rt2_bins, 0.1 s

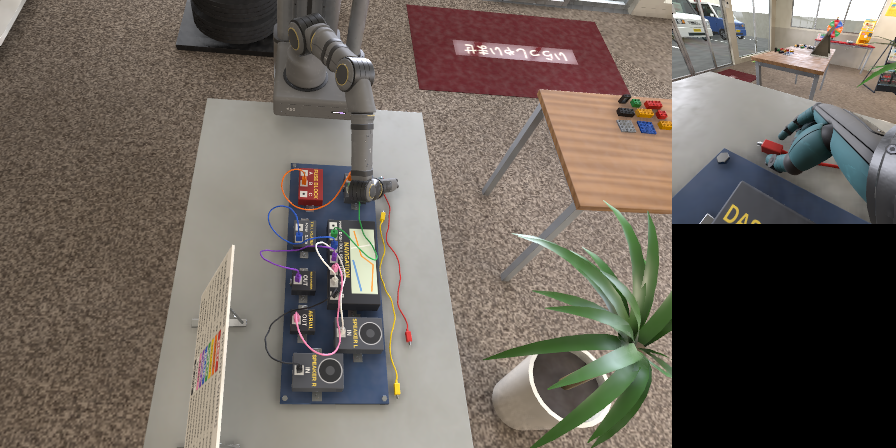R 388 266 18, -63 -3 -78, -6 100 0, 15, tips 12 20 104, 13 59 105, 5 36 62. Base. Camera 1259 -26 1184, -51 10 -85, 1 99 11

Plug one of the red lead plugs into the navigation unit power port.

0 128 128 128 128 128 128 207 128 128 128 128 128 128 128 128 128 128 128 128
